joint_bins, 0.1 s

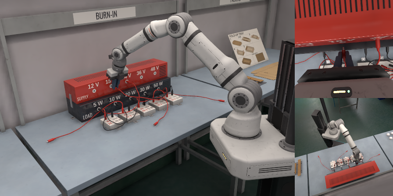R joints 40 43 77 -9 40 23, 596 -478 156, 20 -30 -93, -84 -55 -1, 11. Torso joints 484. Base. Camera 547 1020 708, -8 -92 -39, -99 10 -4

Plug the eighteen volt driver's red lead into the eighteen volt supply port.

128 129 126 128 129 128 0 128 128 128 128
